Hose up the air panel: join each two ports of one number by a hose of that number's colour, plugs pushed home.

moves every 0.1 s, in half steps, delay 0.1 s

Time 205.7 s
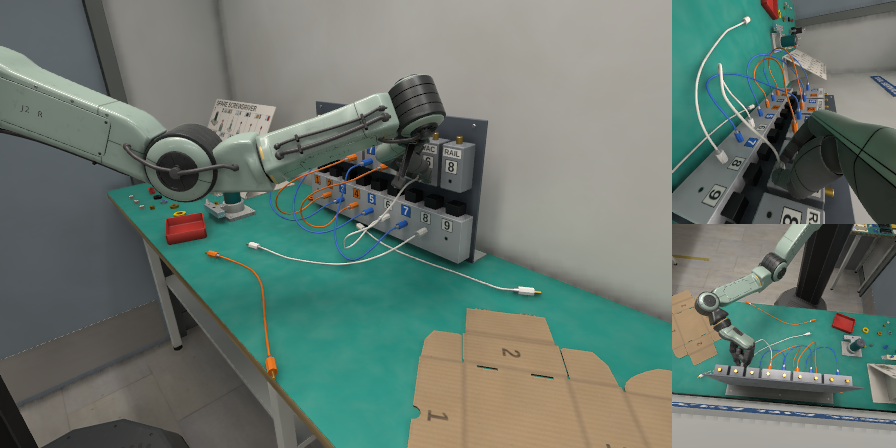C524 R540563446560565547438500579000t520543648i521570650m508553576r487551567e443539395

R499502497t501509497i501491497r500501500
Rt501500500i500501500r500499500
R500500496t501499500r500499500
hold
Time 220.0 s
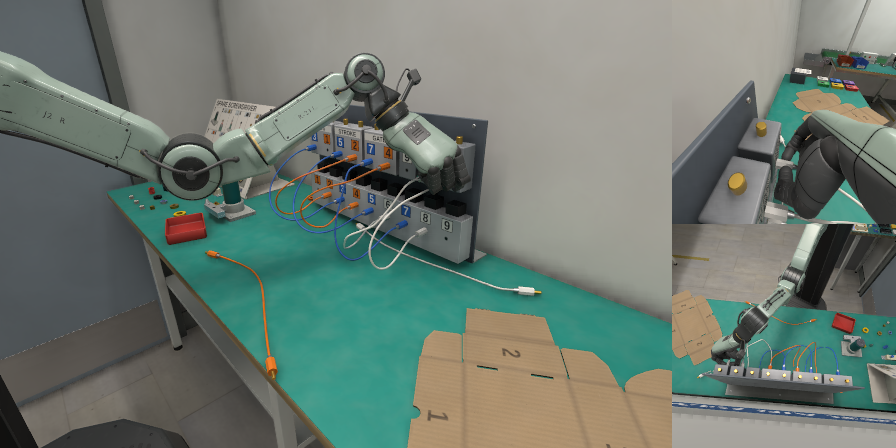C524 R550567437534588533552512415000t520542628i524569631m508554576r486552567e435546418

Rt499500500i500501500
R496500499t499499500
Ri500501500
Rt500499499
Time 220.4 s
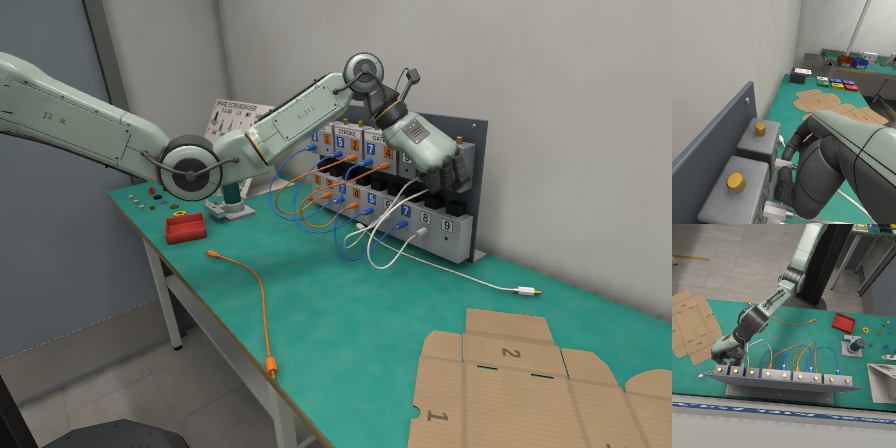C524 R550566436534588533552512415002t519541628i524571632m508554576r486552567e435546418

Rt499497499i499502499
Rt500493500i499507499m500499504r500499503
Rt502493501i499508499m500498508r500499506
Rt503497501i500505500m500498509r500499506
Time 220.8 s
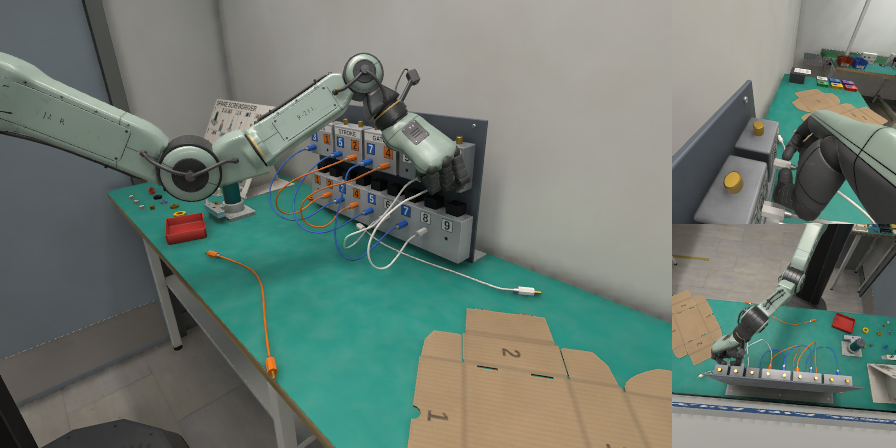C524 R550567436534588533552512415006t519538628i524573631m508554577r487551568e435546418

R497498501t503498501i500501500m500500507r500499507
R492486493i500499500m500501506r500499506
R482474480500498500500t501501500r500498505
R462472464501492498500i500499500r500499503
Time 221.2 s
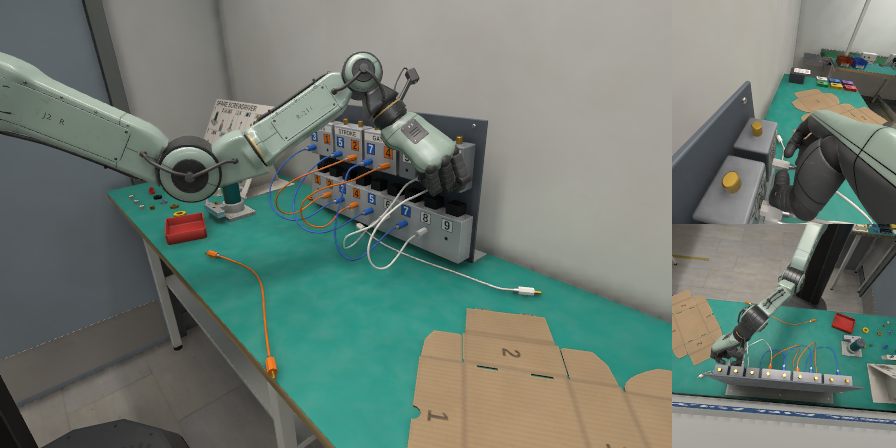C524 R549565435534588533552512415011t522534629i523578631m508552587r487550576e434546417

R447478453501484498500t499500500i500501500
R436490442503474499500t500498500i500502500r500500501
R431498438503466499500
R426504434503462499500
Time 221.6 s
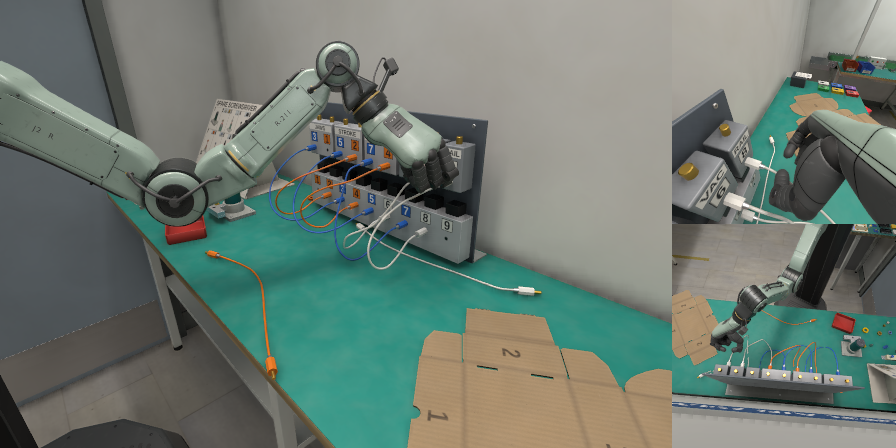C524 R538561426531587537561511422012t522535629i523578631m508553589r487549579e428556410

R426504436503462499500
R423504437501462498500
R422504441501460498500
R417510458503460499500
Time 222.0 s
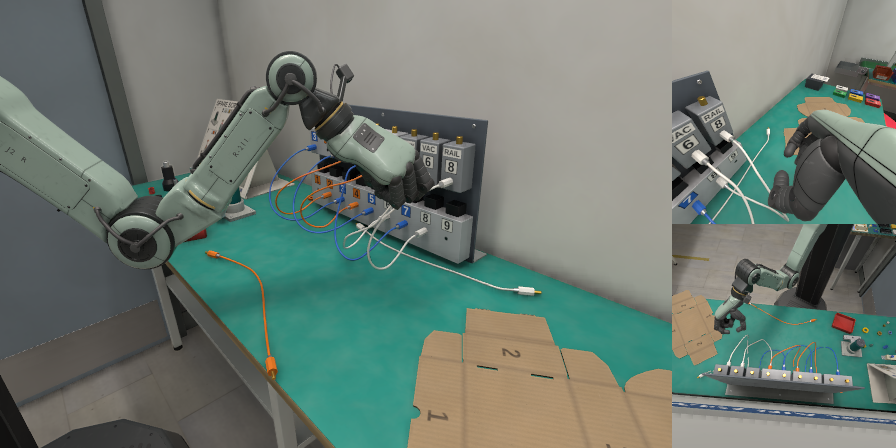C524 R519561411520586546583510445014t522533629i523579631m508553589r487548580e415570394

R413518482503460499500
R414524508503460499500
R416528531502460501500
R420530543502460501500
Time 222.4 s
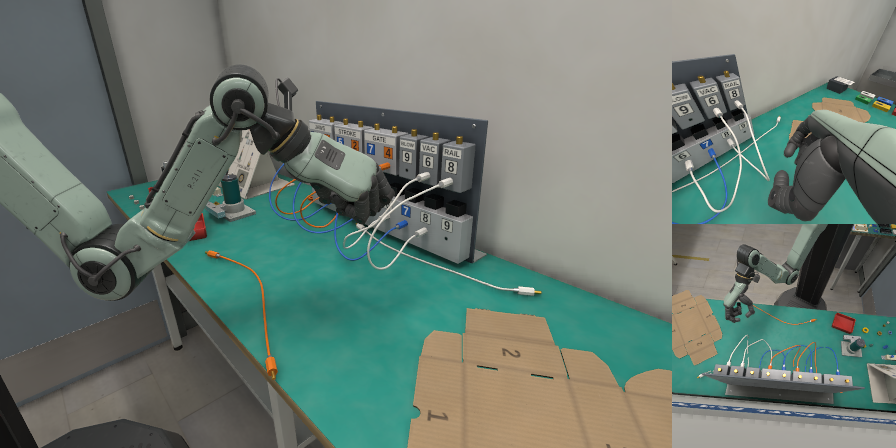C524 R500565409507586551596509472014t522533629i523579631m508553589r487548580e403578389

R422532548503460499500
R424534550503462499500
R423532552503460499500
R425532553503460499500
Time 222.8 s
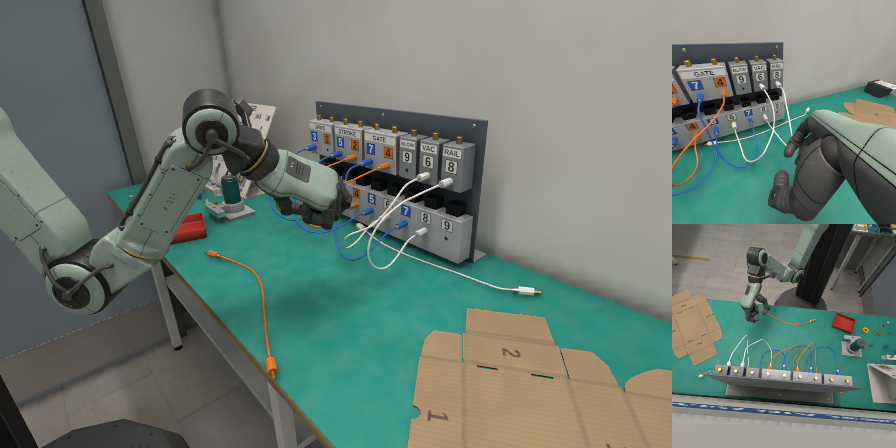C524 R484572418495585552600508497014t522533629i523579631m508553589r487548580e394582390

R425532551504460500500
R423532552504460500500
R423532552503462499500
R425532553503462499500
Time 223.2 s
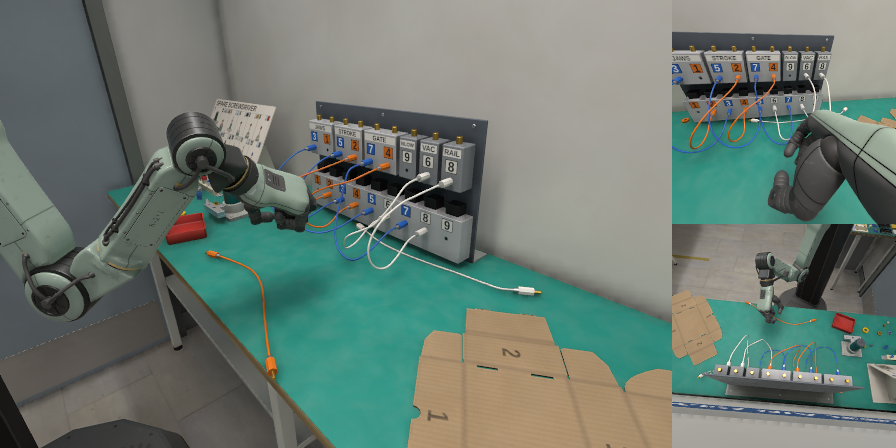C524 R465579431480585549595505530014t522533629i523579631m508553589r487548580e381587392

R425532553503460499500
R423532552503460499500
R423532552503462499500
R425534553503462499500
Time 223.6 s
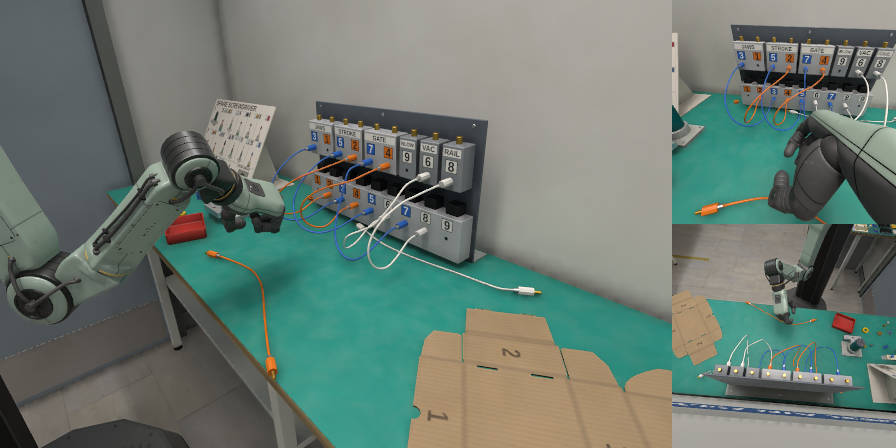C524 R447586442468585542583503556014t522533629i523579631m508553589r487548580e371589394

R425538553503460499500
R431544547503462499500
R440552540503466499500
R455552528503474499500
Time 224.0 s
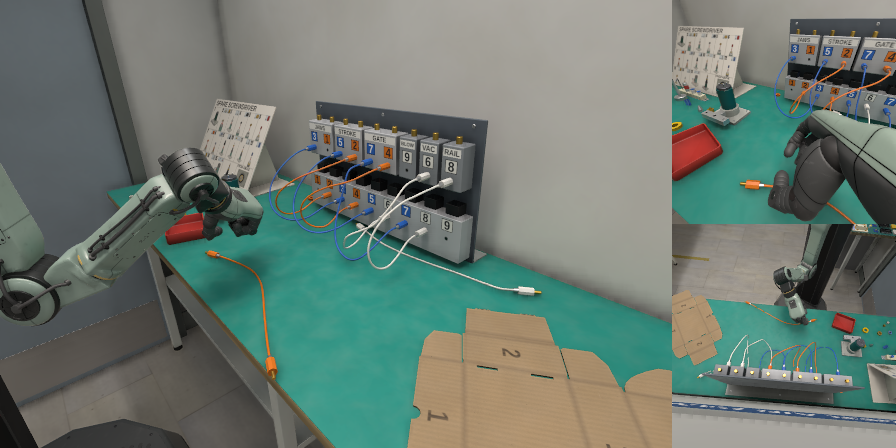C524 R431595452459585532564501577014t522533629i523579631m508553589r487548580e364590394

R475544516503486499500
R489530507502494501500
hold
hold
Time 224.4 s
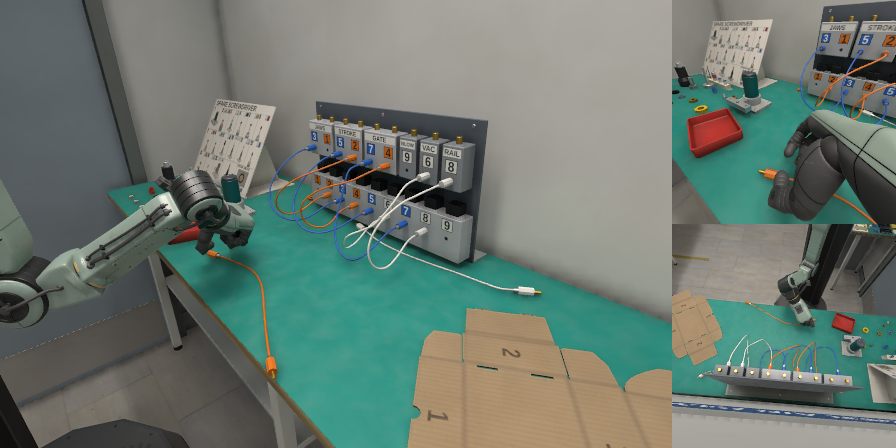C524 R426603455456585529555500583014t522533629i523579631m508553589r487548580e360590394

R498502499i500499500
R493512502t500504500i500496500
R487524506t500505500i501495500
R484532509
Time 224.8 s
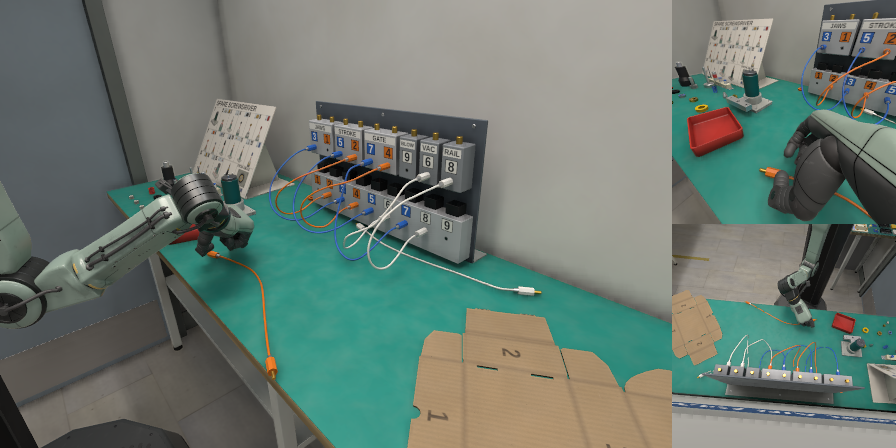C524 R425605456456585529555500583011t523535629i523577631m508553589r487548580e358590394

R486534508
R492528505i500499500
R497518501
R500508500t500498499i500498499
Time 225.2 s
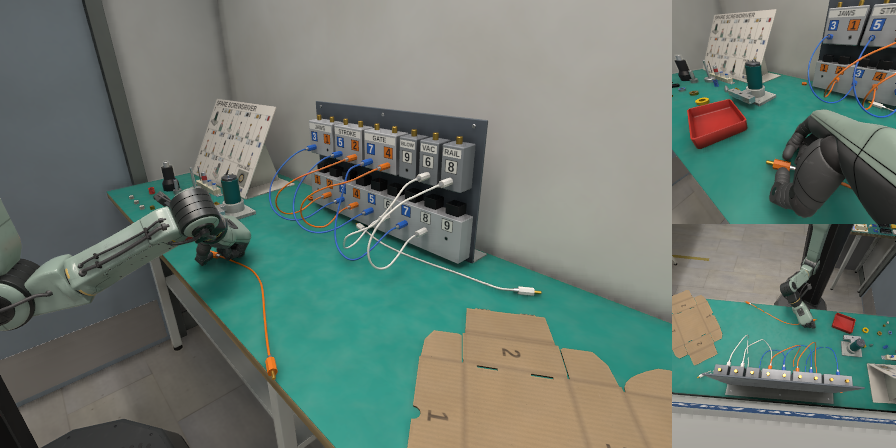C524 R422612457456585529555500583006t523538629i524574631m508553589r487548580e355591393

Rt500502498i501494498m500500497r500500497
Rt500505498i501492497m500500496r500500496
Rt500504499i501494498
Rt500506498i500494498m500500496r500500496
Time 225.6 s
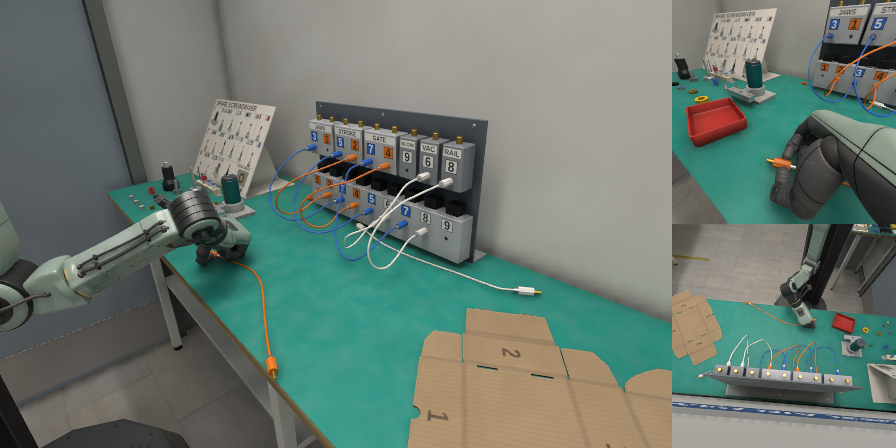C524 R423612457456585529555500583003t523539627i525570629m508553587r486549578e354591393

R498500499i501494498m500500496
R498484499t500507498r500500497
R500464500500506500500t501506498m500500496r500501497
R506446502500518500500t500503499i500497499m500500496r500501497
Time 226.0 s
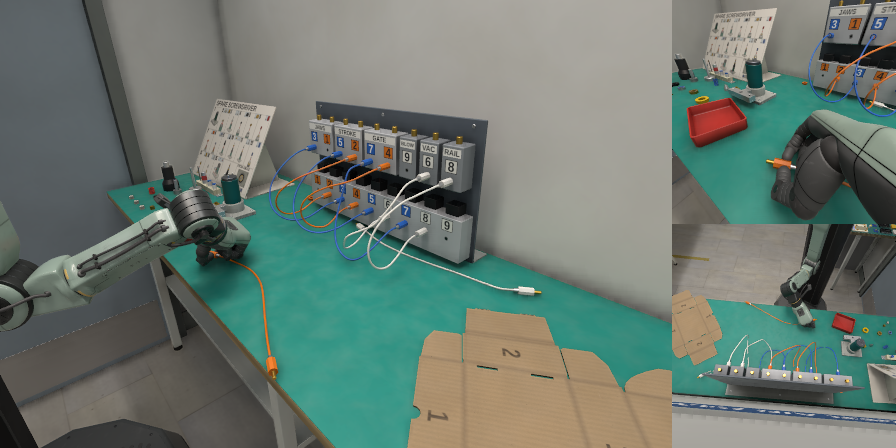C524 R422610457456585529556500583001t522540628i525568630m508553582r486549573e355591393

R510440508500528500500t500502499r500501497
R516442514498534499500t500503499m500501497r500501497
R523450519497538501500t501504498i501496498r500501497
R528456523499538502500t501505498i501495498m500501498r500501498
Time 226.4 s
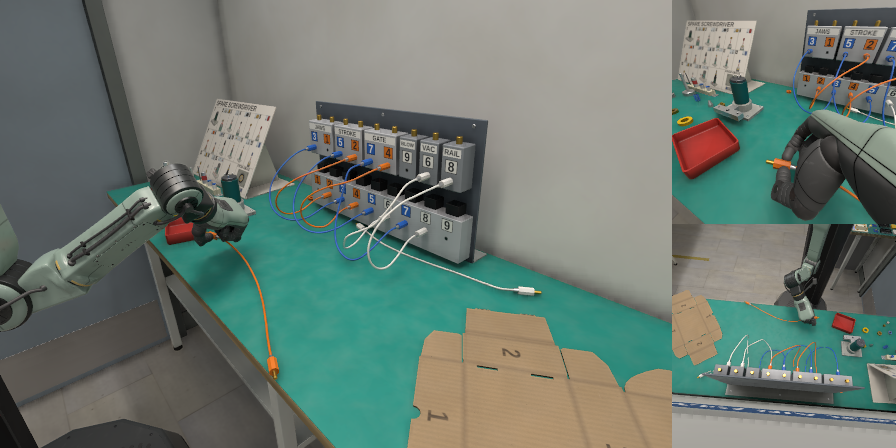C524 R425597460464585537573501568002t522540628i524569630m508553577r486550569e354591393

R533462527500536500500t501506498i501494498r500501499
R534466530499536497500t501507498i501494497r500501499
R535468532499538497500t501507497i501493496
R535468532500538500500t501508497i502492496
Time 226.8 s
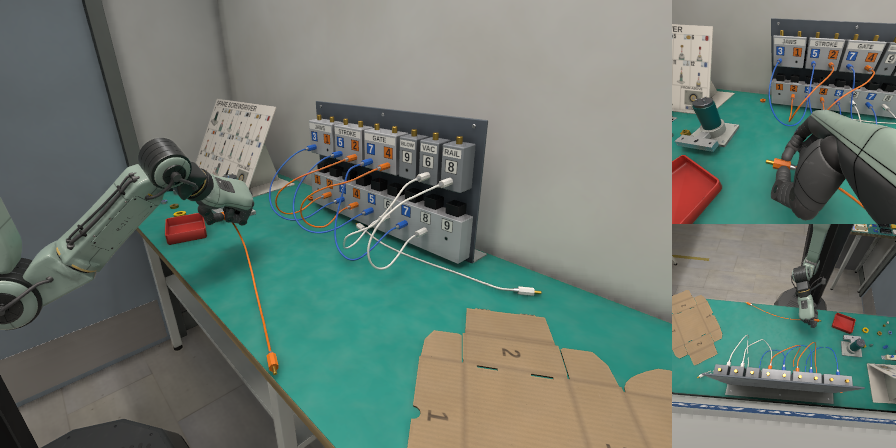C524 R432590465474586545588501548002t522540628i525568630m508554576r486551568e356590394

R535470532500538500500
R537470533498538499500
R536470535498538499500
R536470535498538499500
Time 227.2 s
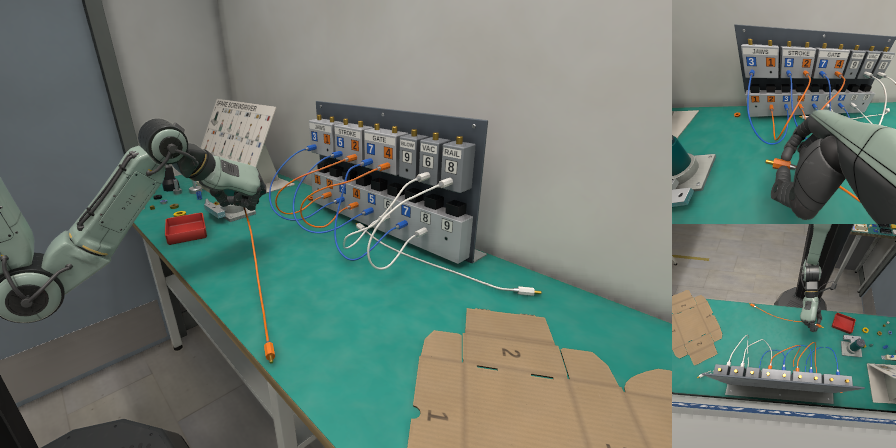C524 R441583473488586550598502521002t522540628i526568630m508554576r486552567e363590398

R535470532498536499500
R535470532498536499500
R536472535499538497500
R536472535498538499500
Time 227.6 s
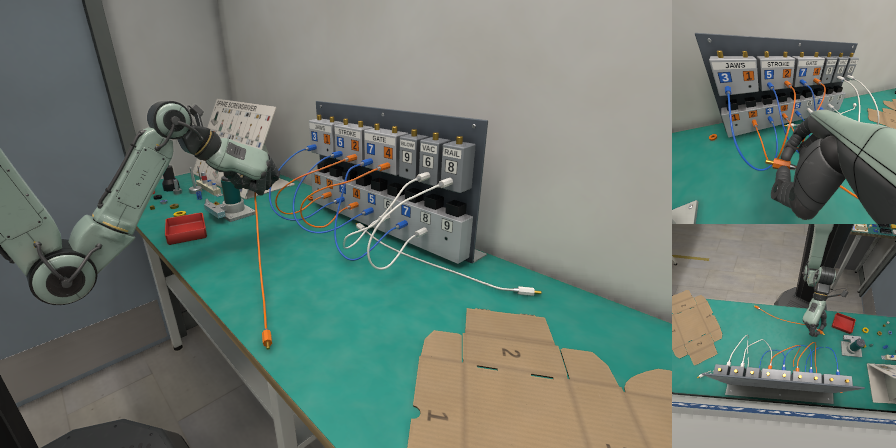C524 R451576481504587550599502489002t522540628i526568630m508554576r486552567e373587411

R536470535498538499500
R536470535498538499500
R535470537498536499500
R537470537498536499500
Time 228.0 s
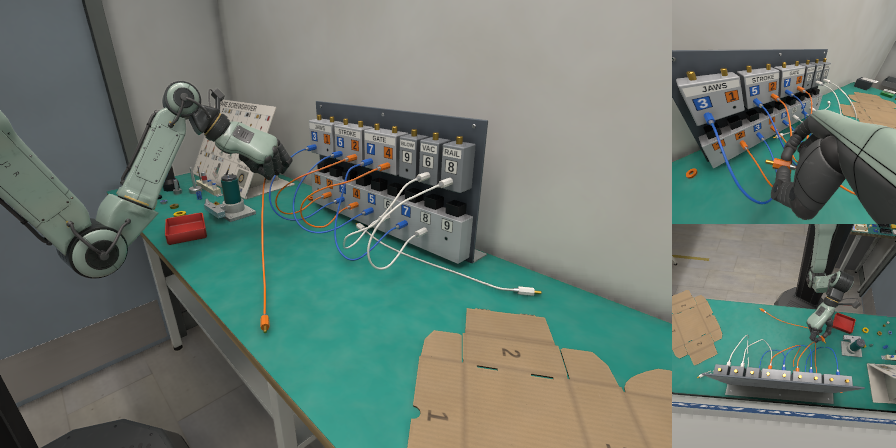C524 R458570488517587546593501464002t522540628i526568630m508554576r486552567e379583422

R538472536498538499500
R538476536498538499500
R539480538498536499500
R541488539498536499500
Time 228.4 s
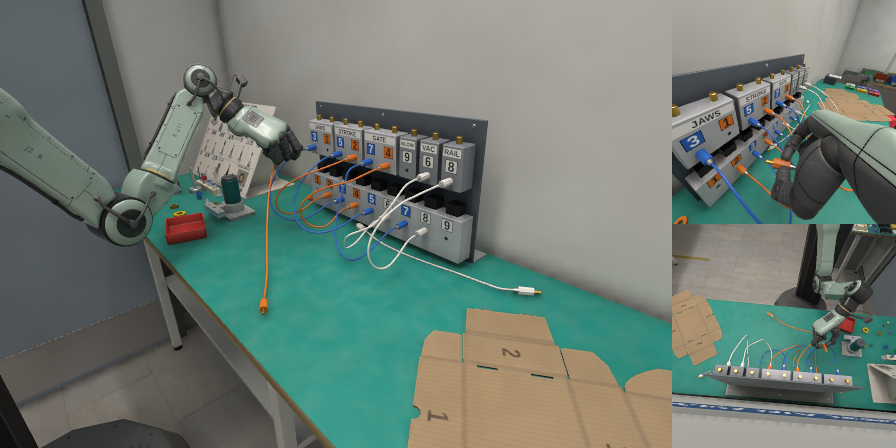C524 R467564495529587539579501439002t522540628i526568630m508554576r486552567e386574438

R542498541500536500500
R543512539500534500500
R542522537498530499500
R538520531498520499500
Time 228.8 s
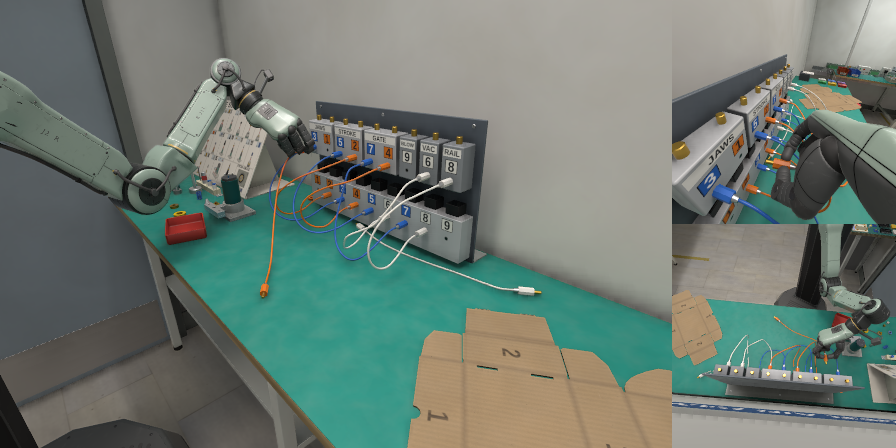C524 R478565505539588527557500418002t522540628i526568630m508554576r486552567e394560453

R530510524
R517504513
R505500504503500499500
Rt501507497i500494497
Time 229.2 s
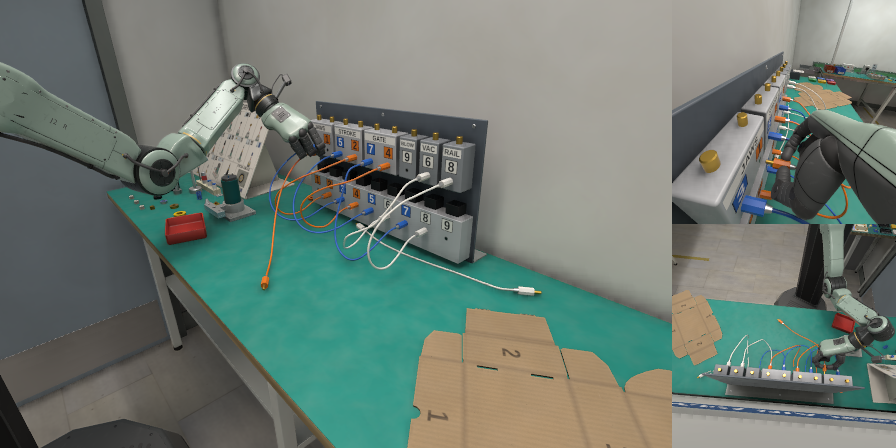C524 R484567509541588524552499414002t522540628i526568630m508554576r486552567e397556456

Rt501505498i500496498
hold
R504500501t501506498i501495498
R507500505500502500500
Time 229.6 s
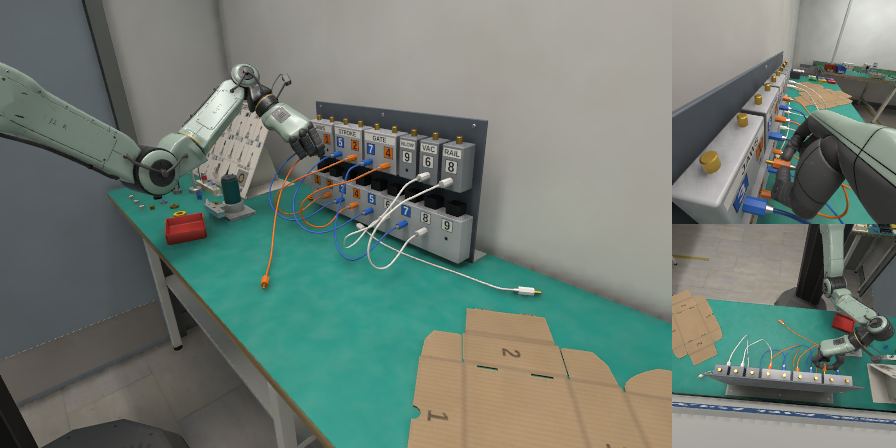C524 R483567509542587525551500414002t522540628i525568630m508554576r486552567e397556456

R506500507
R504500506i501494497
R505500504
R505498504
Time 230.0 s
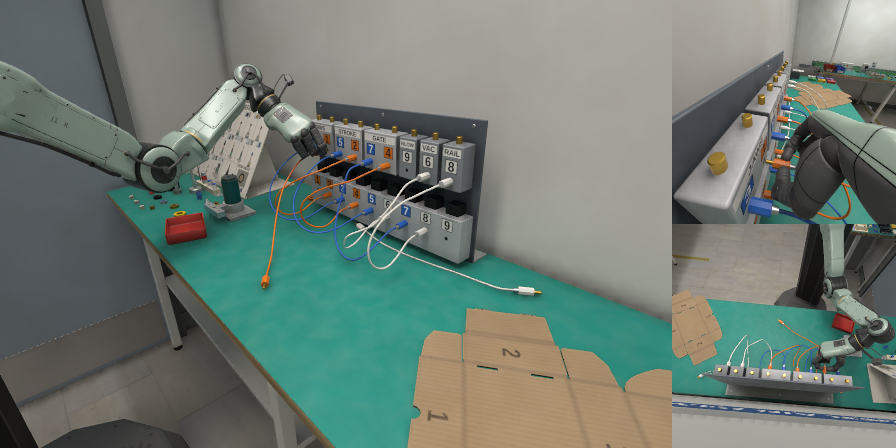C524 R485567510542587524550500414002t522540628i525568631m508554576r486552567e398555457

R505498504
R505500504t501507497i501493497
R507500505t501509496i501491495
R508500507t502510496i501490495
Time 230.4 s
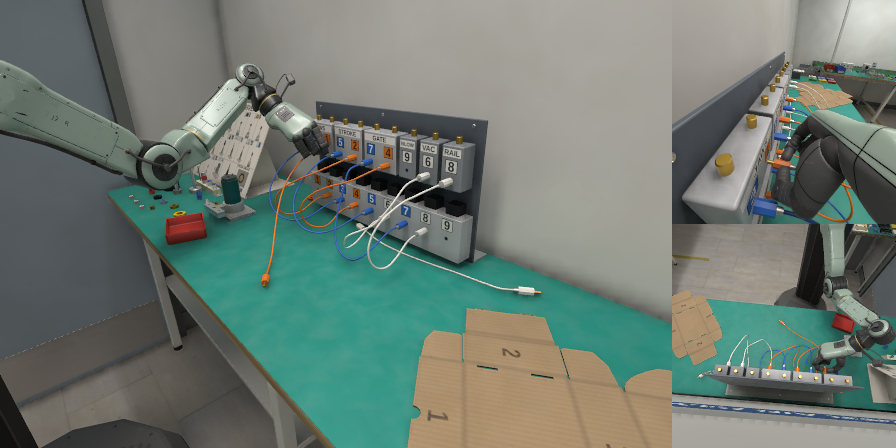C524 R486567511542587524551500414002t522540628i525568631m508554576r486552567e398554457

R509502510t503513494i502488493
R511502511t504514493i503486492
R513502511t503516492i503485491
R514502514t504518491i503483490
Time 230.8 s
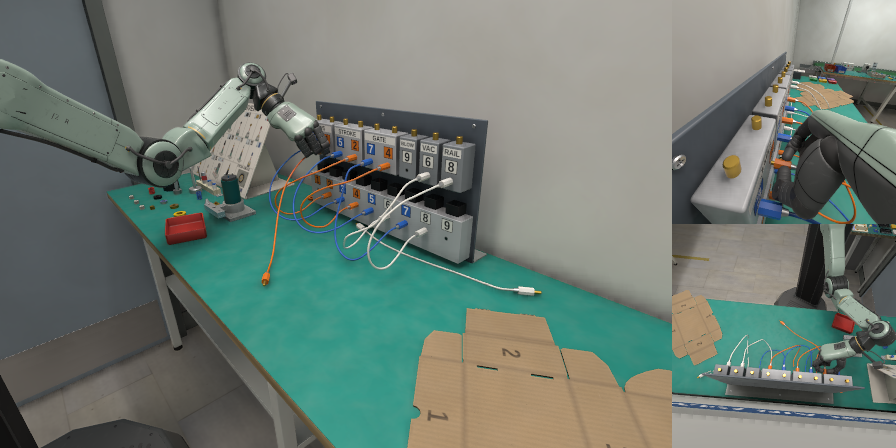C524 R487567512542588524551500414001t521541628i526568631m508554576r486552567e399552458

R516502514t505519490i502481488
R516502514
R514502514
R511502511
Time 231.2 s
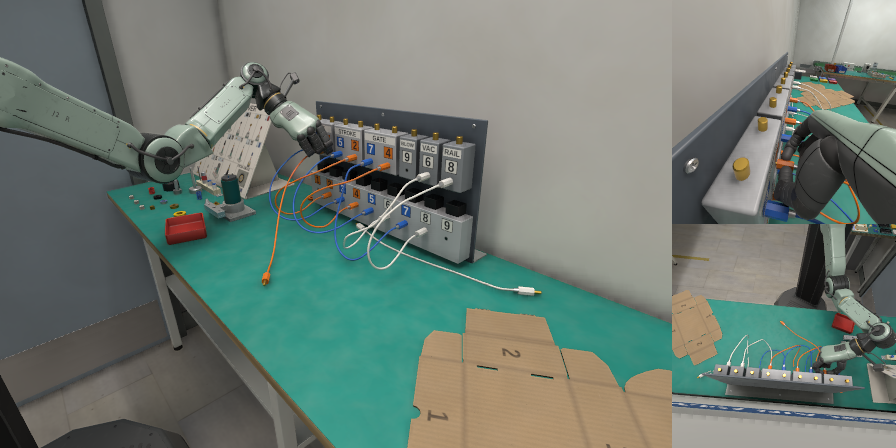C524 R489567514542587524551500414000t519542627i525569631m508554576r486552567e400550459

hold
hold
R505502504
R502500501
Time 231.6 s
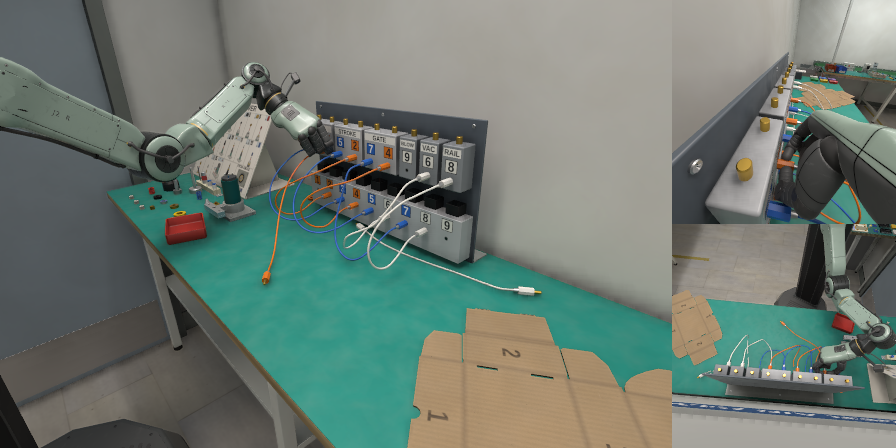C524 R489567514542587525551500414000t519542628i525569631m508554576r486552567e400551459

R497500497500500500500
R493500495t504514493i502485491
R495500496t501505498i501495498
Rt498500500i498500500
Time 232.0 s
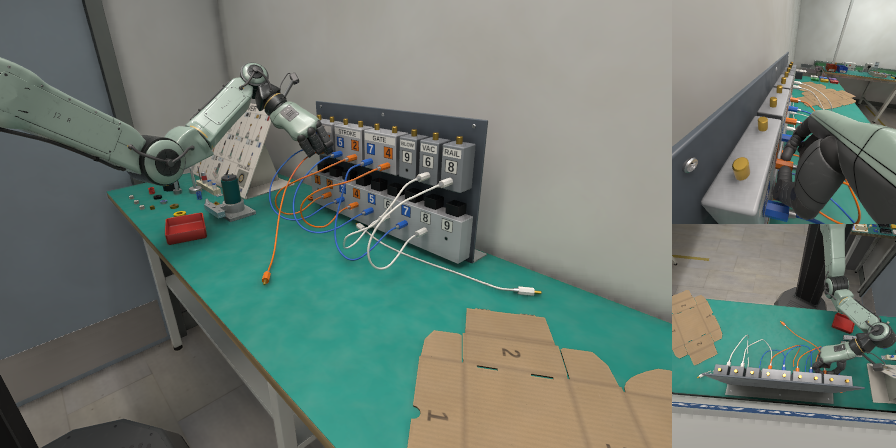C524 R488567513542587525551500414001t521541628i532568631m508554576r486552567e400552458

R499498502t498500499i493502500
Rt499499499
Rt499499499i499502499
Rt499496499i499503499
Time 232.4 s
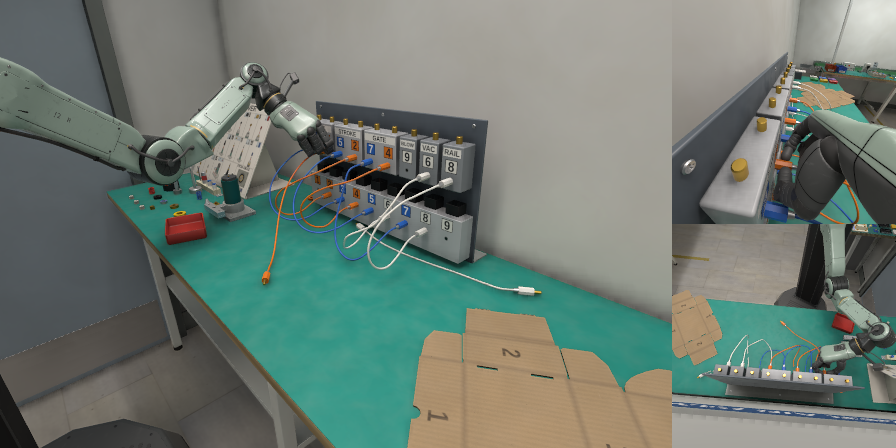C524 R488567513542587525551500414002t519540628i526570632m508554576r486552567e400552458

Rt500492502i498508499m500499504r500499503
Rt502491502i498506500m500499507r500499506
Rt503492502m500500507r500499506
R497500503t503492501m499500507r500499507
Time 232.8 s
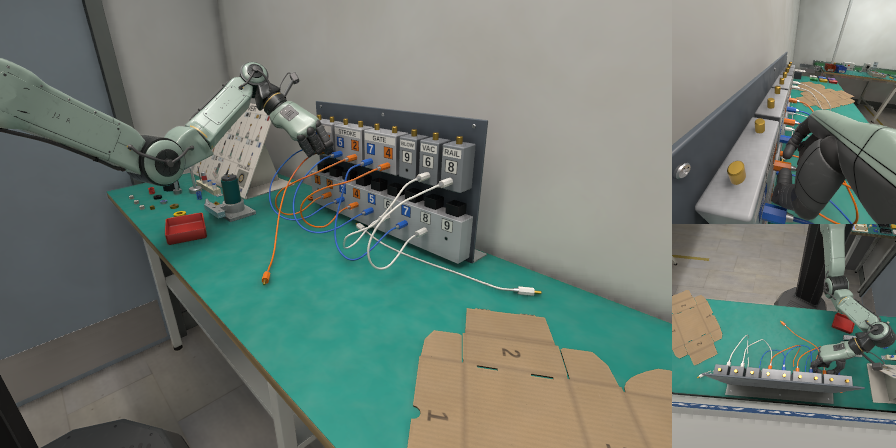C524 R488566512542587525550500414009t520537628i524576631m508553581r486551571e400552458

R488490498t503493501m499500506r500499506
R476476489498500499500m500499506r500498505
R457472471491494497500t500496500m500500503r500499503
R444476456483486494500t499503500m500500502
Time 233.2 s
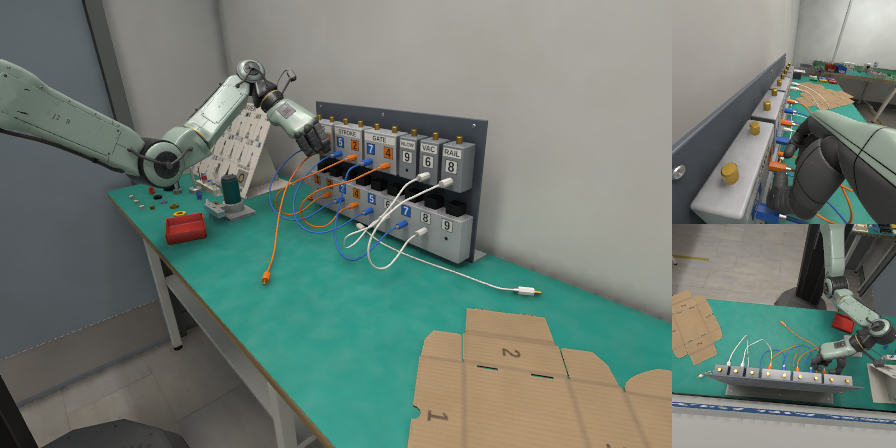C524 R486564511542587525551500414015t524531629i523577631m508553588r486549578e399553458

R439488452476482491500t498506499r500500501
R445498458474482490500t499506499
R469502475482488496500t499504500
R490502492
